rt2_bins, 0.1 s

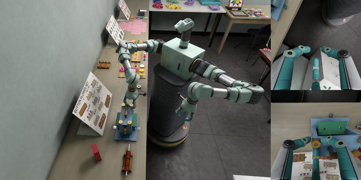R 541 -2 161, 9 3 -100, 97 24 9, 32, tips 0 -24 146, 21 12 146, -21 13 147. L 391 330 235, 4 -9 -100, -93 -37 -1, 36, tips 0 26 147, 22 -13 146, -23 -13 147. Base. Camera 1017 582 1056, -47 -54 -70, -75 66 0

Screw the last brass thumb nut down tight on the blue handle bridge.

0 128 128 128 128 128 128 205 128 131 128 125 127 128 131 126 128 128 128 128 128 128 128 191 128 128 128 128 128 128 128 128 128 128 128 128
